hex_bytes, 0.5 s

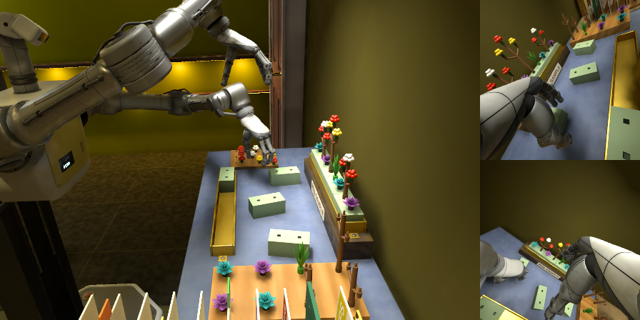R 6 206 985, 0 100 0, 100 0 0, 104, tips 9 -10 133, 25 112 135, 7 113 135, -11 113 131. L 35 496 1078, -1 100 -1, -71 0 70, 66, tips 12 -10 134, 26 -92 135, 7 -92 136, -11 -44 71. Base. Camera 586, -2 42 91, 100 5 0

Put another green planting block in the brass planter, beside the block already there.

80080080080080080000080080080080080080080080080080080080062466D84F7E77F0C475C3800800800800800800800800800800800800800800800
